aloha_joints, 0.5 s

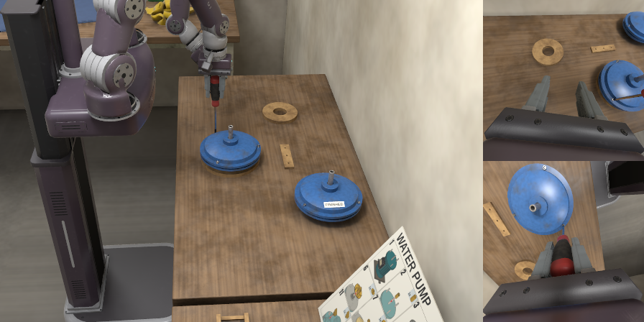R joints -45 20 37 92 0 31 -38, 326 77 199, -1 -1 -100, -99 13 1, 31. L joints 37 23 48 123 133 55 -15, 368 251 170, 68 -25 -69, -34 -94 0, 48. Torso joints 809. Base. Camera 261 -1403 1080, 8 79 -61, 100 -9 2
[0.638, 0.406, 0.836, 2.141, 2.315, 0.956, -0.254, 0.51, -0.783, 0.357, 0.643, 1.603, 0.004, 0.547, -0.657, 0.33, 0.809, 0.000, 0.000, 0.000]

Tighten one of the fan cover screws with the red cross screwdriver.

[0.638, 0.406, 0.836, 2.141, 2.316, 0.956, -0.254, 0.51, -0.776, 0.367, 0.636, 1.594, 0.003, 0.550, -1.837, 0.01, 0.809, 0.000, 0.000, 0.000]
